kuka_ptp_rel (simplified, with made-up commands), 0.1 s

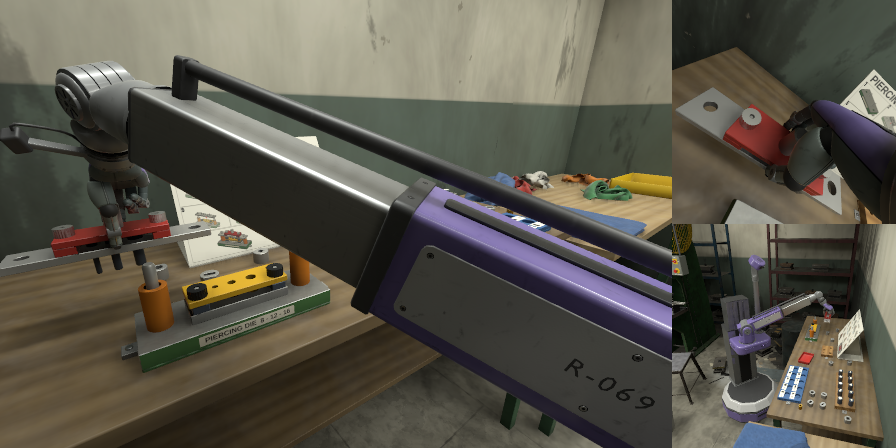R joints -73 109 252 -16 -77 32, 310 760 144, -5 2 -100, 74 67 -2, 47, tips 15 15 123, 23 78 123, 6 76 122, -8 29 64, -17 31 57. Torso joints 471. Base. Camera -104 337 323, 93 14 -33, 15 -99 0

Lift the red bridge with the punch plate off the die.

PTP_REL {A1 -0.22, A2 -1.05, A3 3.1, A4 -0.19, A5 0.96, A6 0.51}
GRIP(32.0)
